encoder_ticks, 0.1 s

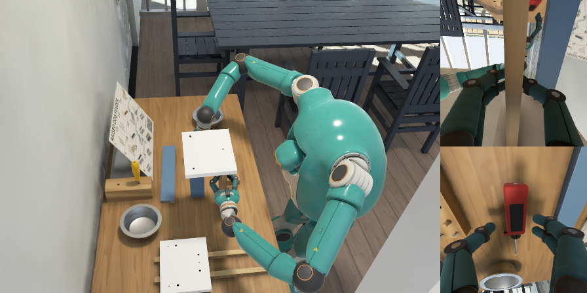R joints 80 69 -86 106 -105 73 -119, 459 -301 72, 9 -15 -98, 99 -3 10, 62, tips 0 -40 145, 12 40 146, -12 40 147. L joints 49 59 -56 109 -13 35 -16, 397 14 233, 0 -100 1, 100 0 0, 11, tips 0 14 145, 12 -14 146, -12 -14 146. Torso joints 474. Base. Camera 561 966 1283, -11 -72 -68, -99 12 4
2954,2835,1074,3255,848,2875,690,62,0,-40,145,12,40,146,-12,40,147,2601,2723,1406,3284,1904,2442,1869,11,0,14,145,12,-14,146,-12,-14,146,474,0,0,2048

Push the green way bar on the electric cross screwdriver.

2954,2835,1074,3256,848,2875,691,62,0,-39,144,12,40,146,-12,40,146,2601,2724,1407,3286,1904,2440,1868,0,0,-22,121,12,15,130,-12,15,132,475,0,0,2048
